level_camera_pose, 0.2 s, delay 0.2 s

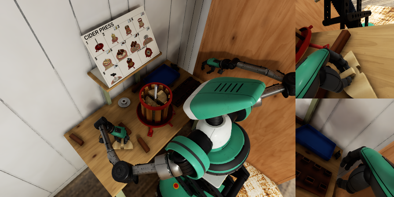R 412 951 969, -19 96 21, -67 -28 68, 28, tips 15 25 124, 24 68 125, 6 68 125, -10 40 66, -22 39 59. L -182 1135 500, 1 100 -8, -100 1 0, 13, tips 15 -33 124, 24 -61 125, 6 -61 125, -10 -40 62, -21 -40 56. Base. Camera 1168, -1 80 60, 100 1 0
R603738492481596521433472568028t500500500i500500500m500500500r500500500l500500500 L455784375501600492400501500013t500500500i500500500m500500500r500500500l500500500 B500500500

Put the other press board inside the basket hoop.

Rm500499500l500500499 L455782375501600492400501500000t502482494i499509497m500509496r500499496l500500497
